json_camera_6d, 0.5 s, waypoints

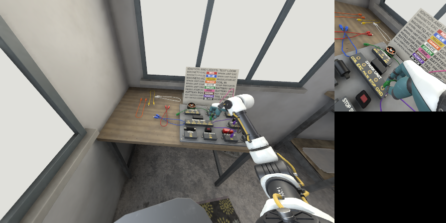R 292 38 733, -15 76 63, -30 -64 71, 0, tips 12 36 124, 18 55 125, 6 45 62, -10 43 56, -22 41 51. Base. Camera 594, 2 -74 -67
{"arm": {"position": [0.292, 0.038, 0.733], "rotation": [-0.943, 0.078, -0.323, -0.296, -0.640, 0.710], "gripper": 0.000, "thumb": [0.012, 0.036, 0.124], "index": [0.018, 0.055, 0.125], "middle": [0.006, 0.045, 0.062], "ring": [-0.010, 0.043, 0.056], "little": [-0.022, 0.041, 0.051]}, "base": [0.000, 0.000, 0.000]}

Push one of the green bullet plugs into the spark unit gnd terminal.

{"arm": {"position": [0.293, 0.042, 0.738], "rotation": [-0.942, 0.079, -0.325, -0.298, -0.639, 0.709], "gripper": 0.000, "thumb": [0.022, 0.061, 0.113], "index": [0.021, 0.033, 0.115], "middle": [0.006, 0.045, 0.062], "ring": [-0.010, 0.043, 0.056], "little": [-0.021, 0.040, 0.052]}, "base": [0.000, 0.000, 0.000]}
